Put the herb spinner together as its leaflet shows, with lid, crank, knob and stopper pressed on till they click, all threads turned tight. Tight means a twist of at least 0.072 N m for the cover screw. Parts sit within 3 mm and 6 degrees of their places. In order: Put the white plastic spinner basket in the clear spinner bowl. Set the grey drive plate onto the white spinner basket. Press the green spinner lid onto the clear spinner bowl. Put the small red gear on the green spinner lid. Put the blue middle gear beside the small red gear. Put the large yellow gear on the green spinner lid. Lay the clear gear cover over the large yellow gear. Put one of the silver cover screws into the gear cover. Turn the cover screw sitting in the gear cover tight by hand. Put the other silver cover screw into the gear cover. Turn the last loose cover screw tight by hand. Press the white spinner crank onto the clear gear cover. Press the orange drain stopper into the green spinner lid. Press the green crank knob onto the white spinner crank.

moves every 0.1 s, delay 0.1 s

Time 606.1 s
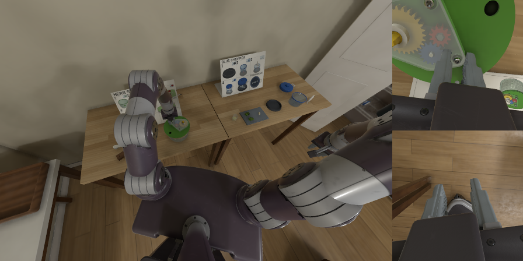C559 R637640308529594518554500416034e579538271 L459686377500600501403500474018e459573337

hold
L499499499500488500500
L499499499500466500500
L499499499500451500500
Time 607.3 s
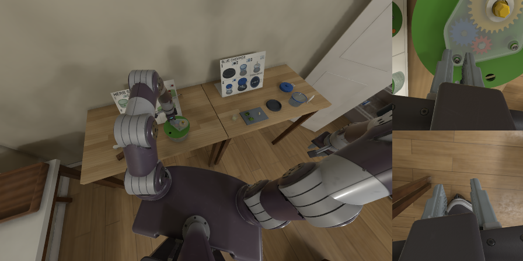C559 R637640308529594518554500416034e579538271 L459686377500600501545501411016e459572337

L499499499500446500500
L499499499500446500500
L500499499500447500500
L500499499500447500500
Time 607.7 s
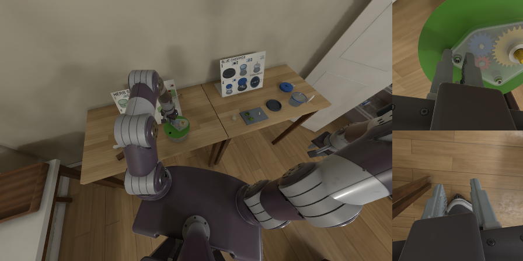C559 R637640308529594518554500416034e579538271 L459686377500600501596500473016e459572337

L499499499500447500500
L499500499500447500500
L500500499500446500500
L500499499500447500500
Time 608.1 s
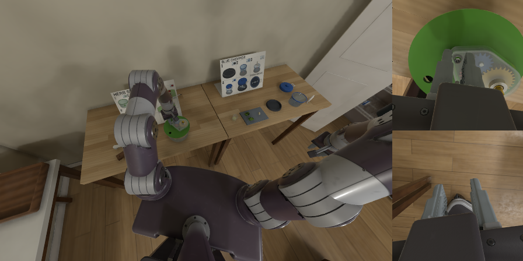C559 R637640308529594518554500416034e579538271 L459686377500600500590500543016e459573337

L499499499500447500500
L499499499501446500500
L500499499501447500500
L500499499500447500500
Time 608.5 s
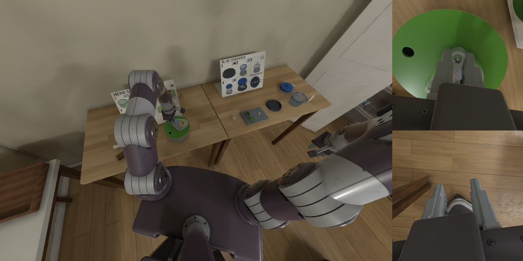C559 R637640308529594518554500416034e579538271 L459686377500600500530500596016e459573337

L499499500500447500500
L499499500500446500500
L500499499500447500500
L500499499501447500500
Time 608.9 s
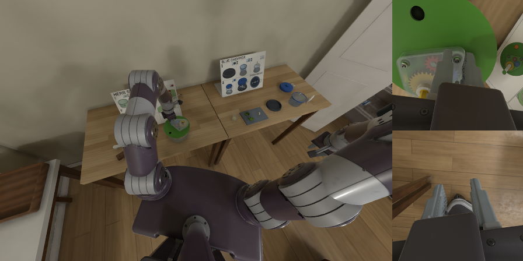C559 R637640308529594518554500416034e579538271 L459686378500600500441500581016e459573337

L499499499501447500500
L499499499500458500500
L500500499500481500500
L500500499
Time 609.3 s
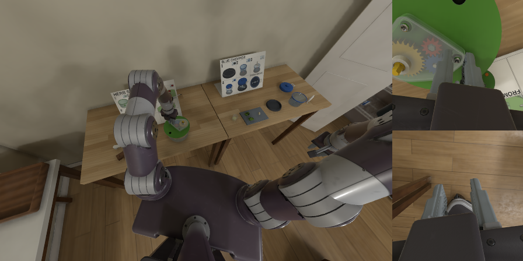C559 R637640308529594518554500416034e579538271 L459686378500600500404500527016e459573337

hold
L499499499500500500484
hold
hold
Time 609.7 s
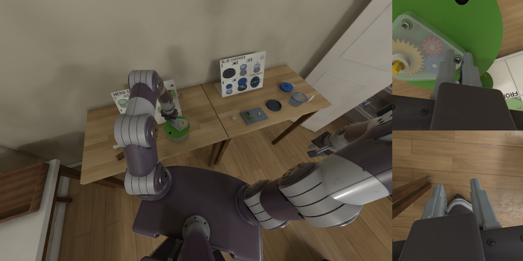C559 R637640308529594518554500416034e579538271 L459686377500600501403500525008e459573337

hold
L500499499500513500500
L500499499500535500500
L500499499500549500500
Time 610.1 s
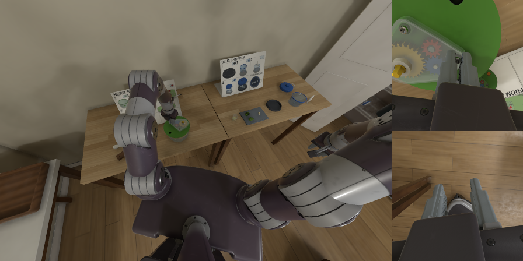C559 R637640308529594518554500416034e579538271 L459686377500600500408500540008e459573337

L500499499500553500500
L500499499500552500500
L500499499500553500500
L499499499500554500500
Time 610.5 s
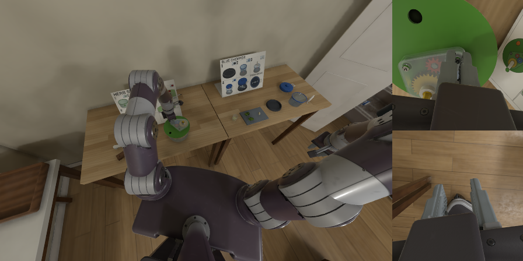C559 R637640308529594518554500416034e579538271 L459686377500600500466500594008e459573337

L499499499500553500500
L500499499500553500500
L500499499500553500500
L499499499500553500500
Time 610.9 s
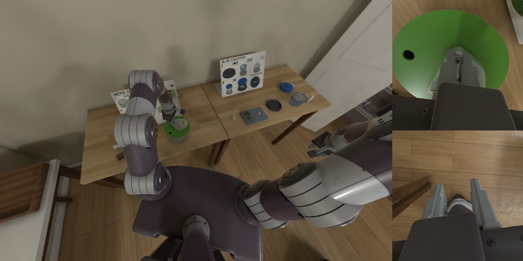C559 R637640308529594518554500416034e579538271 L459686377500600501546500589008e459573337

L500499499500553500500
L500499499500553500500
L499499499500553500500
L499499499500554500500
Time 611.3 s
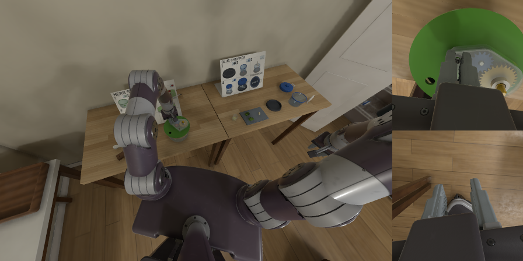C559 R637640308529594518554500416034e579538271 L459686378500600501596500527008e459572337

L500499499500553500500
L499499499500553500500
L499499499500553500500
L500499499500554501500
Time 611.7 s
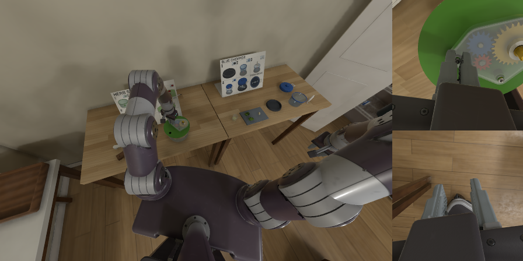C559 R637640308529594518554500416034e579538271 L459686378500600501590500457008e459573337

L500499499500553501500
L499499499500553500500
L500499499500553500500
L500499499500554500500
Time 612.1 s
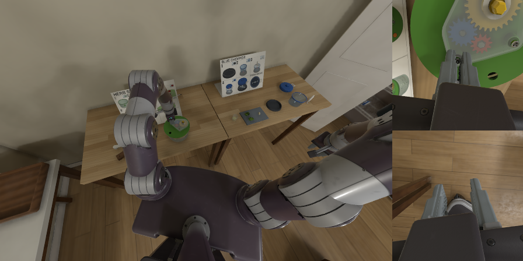C559 R637640308529594518554500416034e579538271 L459686378500600501520501402008e459573337

L499499499500554500500
L499499499500553500500
L500499499500553500500
L500499499500553500500
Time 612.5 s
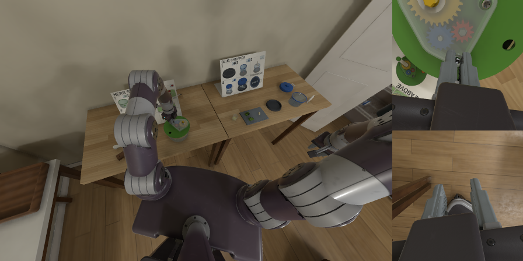C559 R637640308529594518554500416034e579538271 L459686378500600501441501419008e459573337

L499499499500553500500
L499499499500541500500
L500499499500519500500
hold
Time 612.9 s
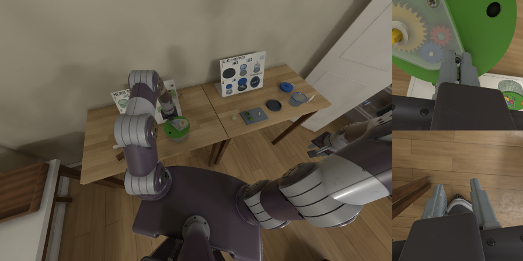C559 R637640308529594518554500416034e579538271 L459686378500600501404500473008e459573337

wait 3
L499499498500500500510
L499499498500500500508
hold
hold
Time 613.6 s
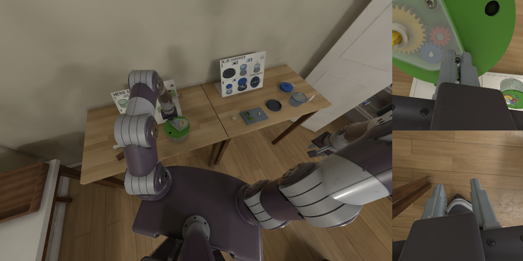C559 R637640308529594518554500416034e579538270 L459686377500600501403500474008e459573337

hold
hold
L500499500500497500500
L500499500500477500500
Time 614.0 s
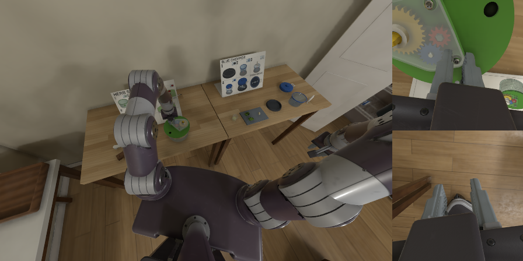C559 R637640308529594518554500416034e579538271 L459686377500600501404500473016e459573337

L500499500500456500500
L499499499500448500500
L499499499500447500500
L499499499500446500500
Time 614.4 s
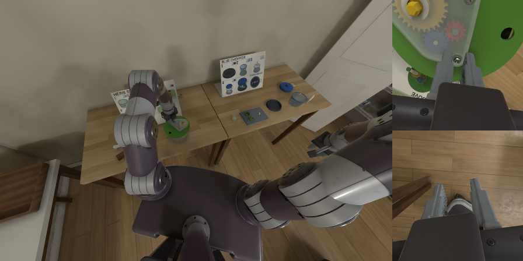C559 R637640308529594518554500416034e579538271 L459686377500600500439500420016e459573337

L500499499500446500500
L500499499500447500500
L499499499500447500500
L499499499500446500500
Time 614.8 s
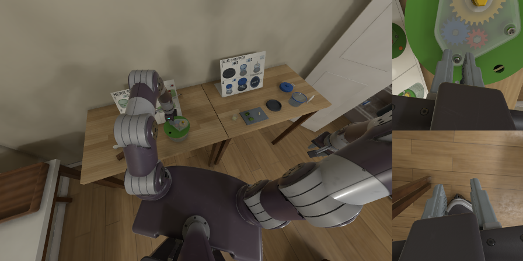C559 R637640308529594518554500416034e579538271 L459686378500600501518501402016e459572337

L500500499500446500500
L500500499500446500500
L499499499500446500500
L499499499500446500500
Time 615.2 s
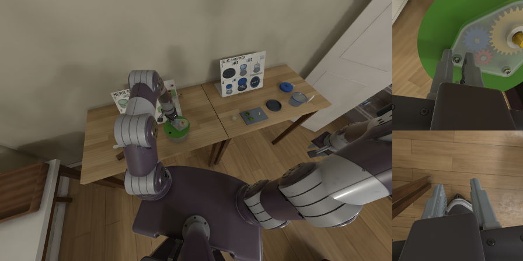C559 R637640308529594518554500416034e579538271 L459686377500600501585500447016e459573337

L499499499500446500500
L500499499500446500500
L500499499500447500500
L500499499500446500500
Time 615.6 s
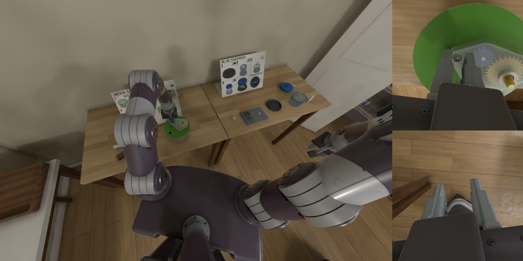C559 R637640308529594518554500416034e579538271 L459686377500600501596500527016e459573337

L499499499500446500500
L499499499500447500500
L499500499500447500500
L500500499501447500500
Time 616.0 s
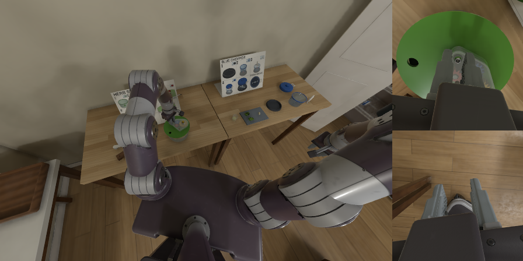C559 R637640308529594518554500416034e579538271 L459686377500600500546500589016e459573337

L500499499501446500500
L500499499500446500500
L499499499500450500500
L499499499500469500500
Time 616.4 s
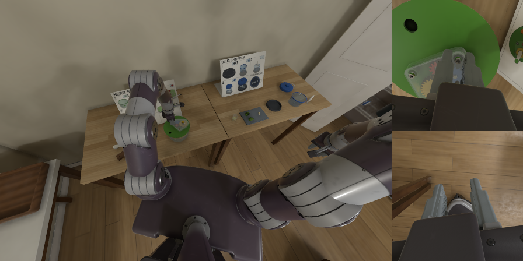C559 R637640308529594518554500416034e579538271 L459686377500600500466500594016e459573337

hold
hold
L500499499500500500484
hold
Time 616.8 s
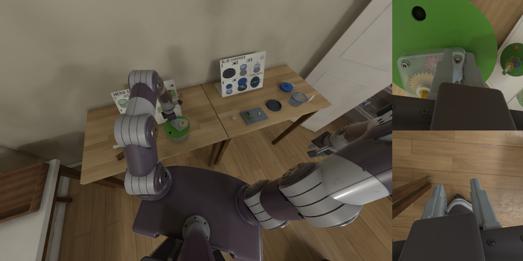C559 R637640308529594518554500416034e579538271 L459686377500600500449500586016e459573337

hold
hold
L500499499500504500500
L500500499500524500500
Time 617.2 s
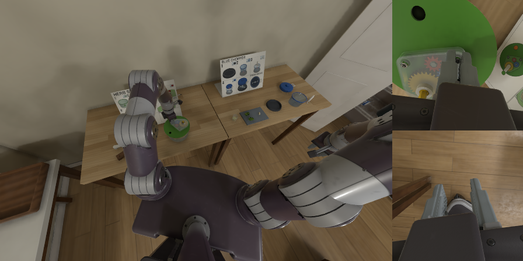C559 R637640308529594518554500416034e579538270 L459686377500600500449500586007e459573337

L500500499500544500500
L500500499500552499500
L500500499500554499500
L500500498500554500500
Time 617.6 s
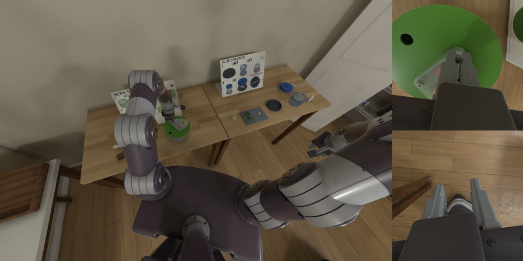C559 R637640308529594518554500416034e579538271 L459686378500600500513500599007e459573337

L500500498500553500500
L500500498500553500500
L500500498500554500500
L500500498499554500500
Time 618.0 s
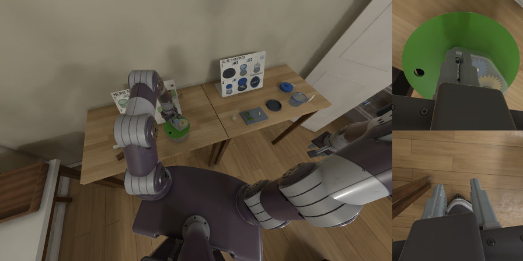C559 R637640308529594518554500416034e579538270 L459686378500600501582500557007e459572336

L500500498499553500500
L500500498500554500500
L500500498500552500500
L499500498500539500500
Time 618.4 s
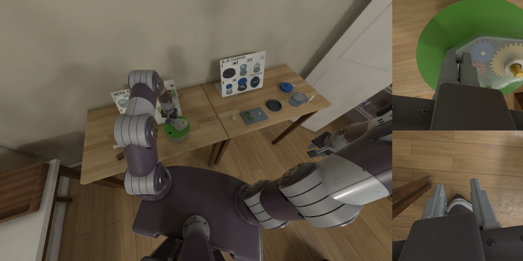C559 R637640308529594518554500416034e579538270 L459686378500600501598500479007e459572337

L500499499500491500500
hold
hold
hold
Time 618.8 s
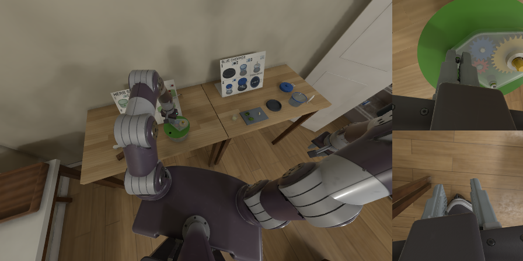C559 R637640308529594518554500416034e579538271 L459686378500600501597500477007e459572337

hold
L500499499500500499510
L500500499500500499507
hold
L499501499
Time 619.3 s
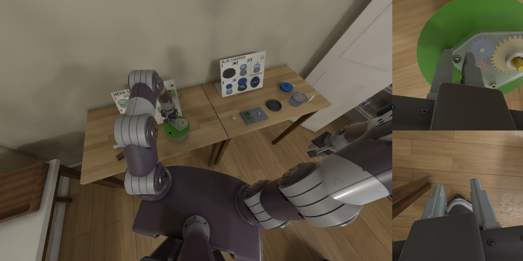C559 R637640308529594518554500416034e579538271 L460686378500600501597500477014e459573337

L499501499
hold
hold
L499501499500500500486
